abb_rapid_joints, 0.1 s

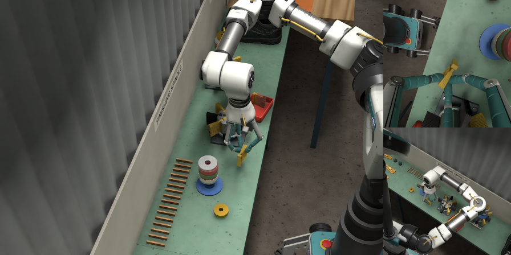R joints 114 34 -101 110 -74 87 -87, 424 -49 75, -7 -3 -100, 95 -31 -5, 6, tips 0 -14 199, 5 5 197, -5 5 197. Torso joints 262. Camera 435 956 1195, 10 -69 -71, -99 -10 -4
MoveAbsJ [113.6,33.6,-100.8,110.3,-74.2,86.8,-87.3], vmax, fine, tool0;
g_MoveTo 5.7;
Set_thumb [0.0,-13.6,198.8];
Set_index [4.8,4.8,197.3];
Set_middle [-4.9,5.4,197.3];
Set_torso [262.5];

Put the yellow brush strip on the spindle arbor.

MoveAbsJ [115.6,34.0,-100.6,110.6,-72.6,87.0,-75.7], vmax, fine, tool0;
g_MoveTo 5.4;
Set_thumb [0.0,5.7,191.8];
Set_index [-5.0,-11.8,190.4];
Set_middle [1.0,-8.5,193.2];
